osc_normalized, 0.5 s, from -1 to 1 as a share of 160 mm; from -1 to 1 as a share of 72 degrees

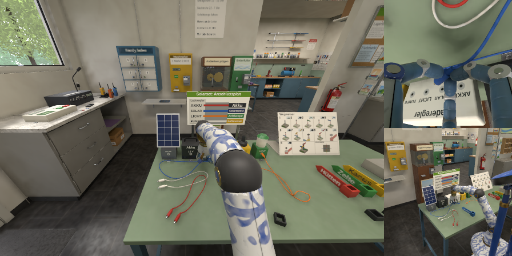R 618 53 828, 25 -16 -95, 80 58 11, 9, tips 0 -15 132, 9 7 131, -7 8 131. Base. Camera 32 151 1328, 90 -1 -45, -1 -100 0

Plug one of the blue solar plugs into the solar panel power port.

[-0.026, 0.797, -0.020, -0.067, -0.035, 0.400, 1.00, 0.000, 0.000, 0.000, 0.000, 0.000, 0.000, 0.000, 0.000, 0.000, 0.000, 0.000, 0.000]
